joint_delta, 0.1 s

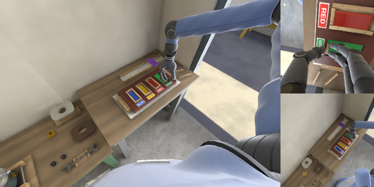R joints 101 48 -120 105 -72 6 113, 695 -358 66, -12 -3 -99, 85 52 -11, 9, tips 0 -16 176, 15 17 178, -15 15 178. Torso joints 787. Base. Head -13 53. Camera 129 -24 734, 58 -13 -80, -23 -97 0

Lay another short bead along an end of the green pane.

R500500500500501500500502t500498500i500499500m500500500 E500499
